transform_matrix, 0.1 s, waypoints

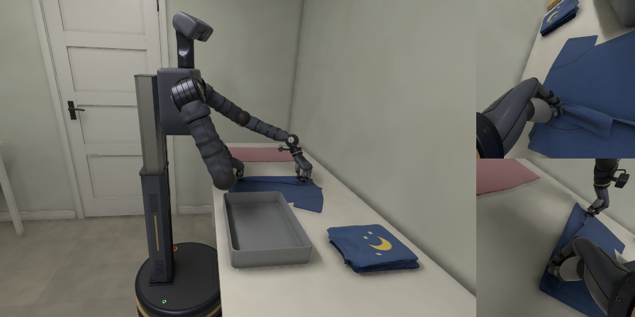R 290 77 25, -1 17 -99, 100 6 0, 0, tips 15 39 126, 22 51 126, 3 49 125, -12 47 122, -28 49 109. L 632 4 27, 0 0 -100, -48 88 0, 0, tips 15 -39 125, 21 -52 126, 3 -50 125, -12 -47 122, -28 -49 109. Base. Camera 135 -1159 592, 12 93 -35, 99 -12 4
right matrix: -0.060 0.998 -0.010 0.290 0.983 0.061 0.172 0.077 0.172 0.000 -0.985 0.025; gripper: 0.000; thumb: 0.015 0.039 0.126; index: 0.022 0.051 0.126; middle: 0.003 0.049 0.125; ring: -0.012 0.047 0.122; little: -0.028 0.049 0.109
left matrix: -0.878 -0.478 0.000 0.632 -0.478 0.878 -0.003 0.004 0.002 -0.003 -1.000 0.027; gripper: 0.000; thumb: 0.015 -0.039 0.125; index: 0.021 -0.052 0.126; middle: 0.003 -0.050 0.125; ring: -0.012 -0.047 0.122; little: -0.028 -0.049 0.109
base: 0.000 0.000 0.000

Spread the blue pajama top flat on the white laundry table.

right matrix: -0.060 0.998 -0.009 0.290 0.985 0.061 0.159 0.077 0.159 0.000 -0.987 0.025; gripper: 0.003; thumb: 0.016 0.031 0.123; index: 0.022 0.063 0.126; middle: 0.004 0.062 0.125; ring: -0.013 0.067 0.122; little: -0.030 0.068 0.110
left matrix: -0.878 -0.478 0.000 0.632 -0.478 0.878 -0.003 0.004 0.001 -0.003 -1.000 0.026; gripper: 0.004; thumb: 0.015 -0.031 0.124; index: 0.021 -0.064 0.126; middle: 0.004 -0.063 0.125; ring: -0.013 -0.067 0.122; little: -0.030 -0.068 0.110
base: 0.000 0.000 0.001
